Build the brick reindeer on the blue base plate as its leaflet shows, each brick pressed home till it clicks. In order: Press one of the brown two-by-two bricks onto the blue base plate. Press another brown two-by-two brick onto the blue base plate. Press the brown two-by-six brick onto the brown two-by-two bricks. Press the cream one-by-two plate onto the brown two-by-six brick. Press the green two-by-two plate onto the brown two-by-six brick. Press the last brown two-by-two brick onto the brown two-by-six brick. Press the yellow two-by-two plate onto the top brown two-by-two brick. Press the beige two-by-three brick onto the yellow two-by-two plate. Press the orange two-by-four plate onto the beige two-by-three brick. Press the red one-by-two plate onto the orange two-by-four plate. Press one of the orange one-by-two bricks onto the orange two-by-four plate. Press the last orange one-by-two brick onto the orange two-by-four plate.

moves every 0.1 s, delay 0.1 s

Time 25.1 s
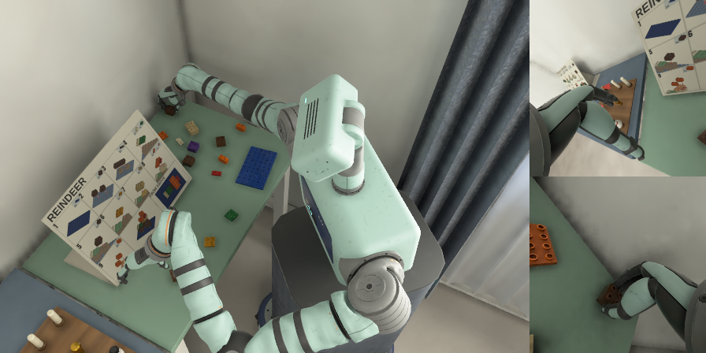C554 R411817560500600500406500534029t513516604i518558605m503558605e491766510 L425764376500600500595500530081t513510603i518411604m503411605e484748323

Rt502526493i499487496m500494498
Rt502527491i499484495m500492497
Rt503527491i499482494m500490497
hold
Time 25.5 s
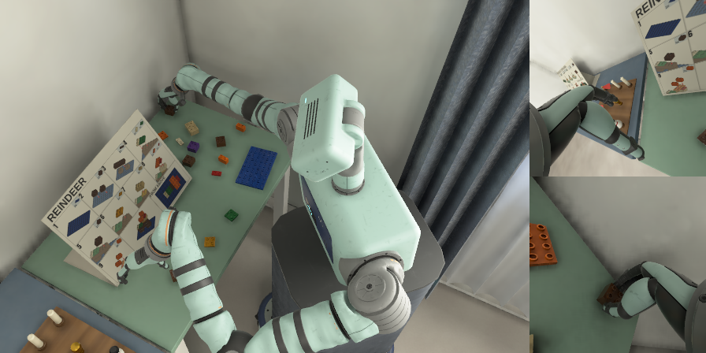C554 R411817560500600500406500534026t513520604i517558605m503559605e491766510 L425764376500600500595500530081t513510603i518411604m503411605e484748323

hold
Rt502526491
R501499499
R502492499
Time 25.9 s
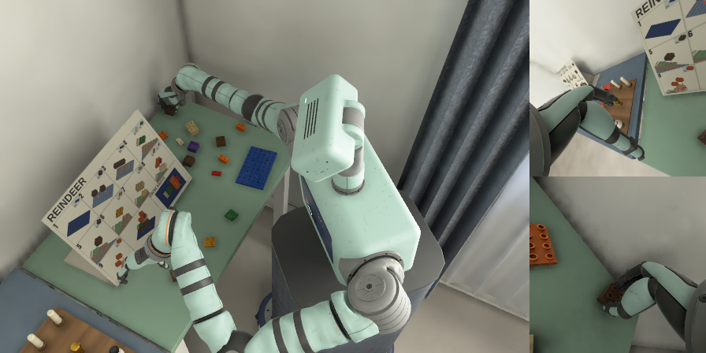C554 R411817560500600500406500534026t513520604i517558605m503558605e491766510 L425764376500600500595500530081t513510603i518411604m503411605e484748323

R503484497500498500500
R509477492500491500500
R516475485499482500500
R522482480499475500500
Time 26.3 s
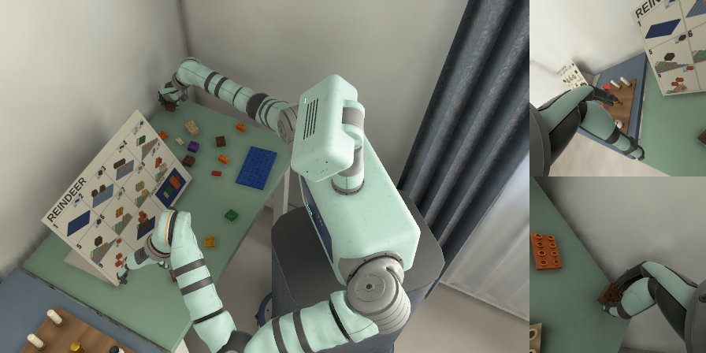C554 R415808557500600500402500521026t513520604i517558605m503558605e498767512 L425764376500600500595500530081t513510603i518411604m503411605e484748323

R525491477500471500500
R526497476500469500500
R527500475499468500500
R527500475499468500500
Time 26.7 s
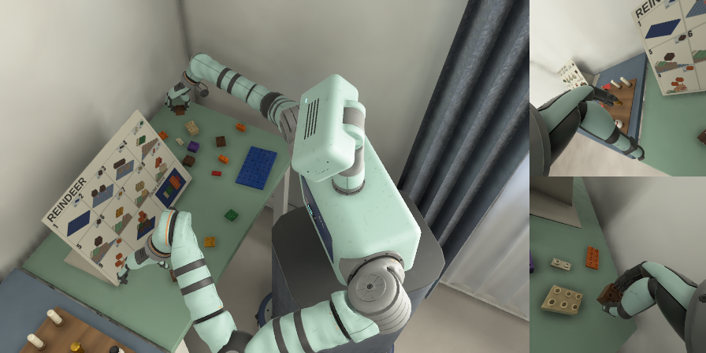C554 R425805547500600501403500476026t513520604i517558605m503558605e508768514 L425764376500600500595500530081t513510603i518411604m503411605e484748323

R526500476499469500500e510501502
R526500476498469499500e507499502
R527500475499469499500
R527500475499468500500
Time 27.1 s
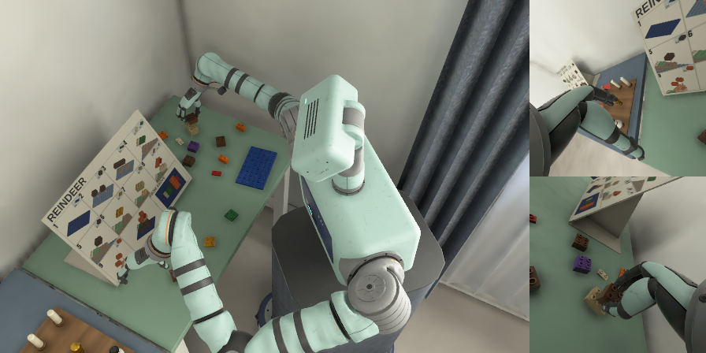C554 R436805536500600501424500434026t513520604i517558605m503558605e514769515 L425764376500600500595500530081t513510603i518411604m503411605e484748323

R527500475499468500500
R526500475499469499500
R526500475499469499500
R527500475499468499500
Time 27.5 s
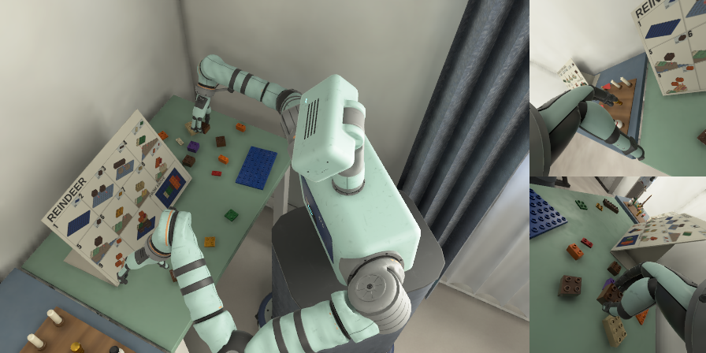C554 R448804525499600501463501407026t513520604i517558605m503558605e519767517 L425764376500600500595500530081t513510603i518411604m503411605e484748323

R527501475499468499500e508493505
R527501475499469500500e507493505
R527500475499469500500e508490506
R527500475499469499500e507489507
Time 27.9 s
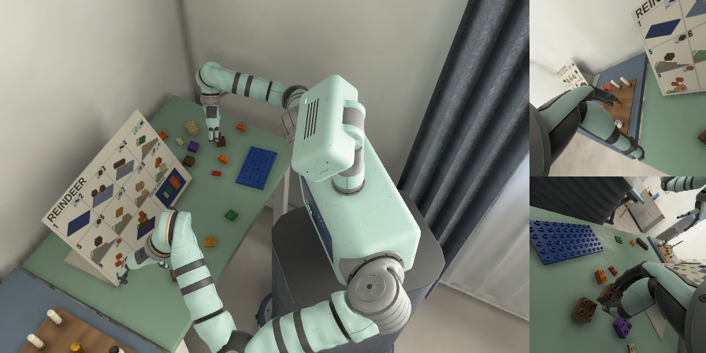C554 R459804515499600501509501400026t513520604i517558605m503558605e524764519 L425764376500600500595500530081t513510603i518411604m503411605e484748323

R527500475499468499500t501526491
R526500476499468499500e505481511
R526500476499469499500e504476513
R527501475499469500500e502478511
